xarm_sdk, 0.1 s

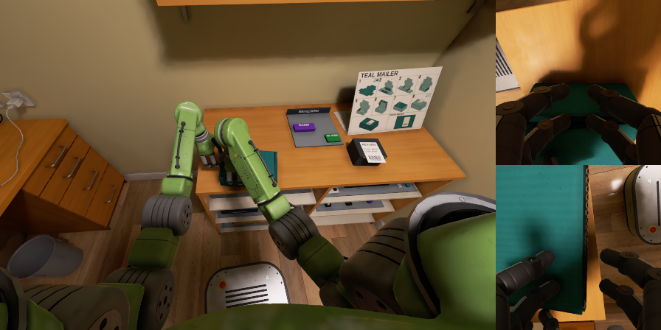R 483 -22 861, 9 -2 -100, -97 21 -9, 46, tips 19 -31 146, 18 30 146, -18 31 147, -18 -29 146. L 569 56 846, -4 -22 -98, 97 -24 2, 16, tips 19 16 146, 18 -17 147, -18 -16 146, -18 16 147. Base. Camera 101 -10 1474, 56 -8 -82, -15 -99 0
right.set_servo_cartesian([482.9, -21.9, 860.5, -174.8, 0.1, -102.2])
right.set_gripper_position(307)
right.move_thumb(18.6, -31.2, 146.3)
right.move_index(18.4, 30.3, 146.5)
right.move_middle(-18.4, 30.7, 146.6)
right.move_ring(-18.4, -29.1, 146.5)
left.set_servo_cartesian([569.3, 56.0, 846.1, 179.0, 12.6, 75.6])
left.set_gripper_position(111)
left.move_thumb(18.6, 15.9, 146.2)
left.move_index(18.4, -16.5, 146.6)
left.move_middle(-18.4, -15.7, 146.4)
left.move_ring(-18.4, 16.3, 146.7)
base.move(0.0, 0.0, 0.0)

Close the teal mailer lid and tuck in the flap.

right.set_servo_cartesian([481.8, -21.5, 854.0, -175.1, 0.0, -102.1])
right.set_gripper_position(308)
right.move_thumb(18.5, -31.0, 146.3)
right.move_index(18.4, 30.7, 146.5)
right.move_middle(-18.4, 30.1, 145.9)
right.move_ring(-18.4, -25.8, 146.1)
left.set_servo_cartesian([566.7, 56.8, 834.0, 179.8, 11.7, 75.9])
left.set_gripper_position(112)
left.move_thumb(18.6, 15.5, 146.2)
left.move_index(18.4, -16.2, 146.7)
left.move_middle(-18.4, -22.7, 149.4)
left.move_ring(-18.4, 17.0, 147.7)
base.move(0.0, -0.2, 0.0)
